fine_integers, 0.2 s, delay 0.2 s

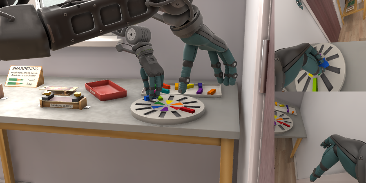R 300 -354 217, 0 -1 -100, 96 29 0, 96, tips 15 -12 123, 21 106 124, 4 106 125, -13 107 122. L 318 96 57, 0 1 -100, -23 97 1, 11, tips 15 -34 125, 23 -60 126, 6 -60 126, -10 -42 59. Base. Camera -27 -1016 428, 25 92 -30, 96 -27 -4
30050,-35351,21678,18766,25185,-99,9600,1494,-1203,12307,2112,10564,12424,395,10632,12533,-1255,10668,12163,31816,9642,5726,3649,-31177,-108,1116,1494,-3365,12476,2325,-5989,12580,589,-5973,12559,-1003,-4166,5899,0,0,0

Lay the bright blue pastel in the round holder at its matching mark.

30046,-35347,21681,18766,25187,-89,9600,1492,-1200,12307,2112,10562,12425,393,10631,12533,-1256,10666,12164,28081,6154,4605,58,-31367,-78,0,1569,-4059,12237,2284,-5649,12481,572,-5714,12461,-1000,-4129,5935,-1,-9,1
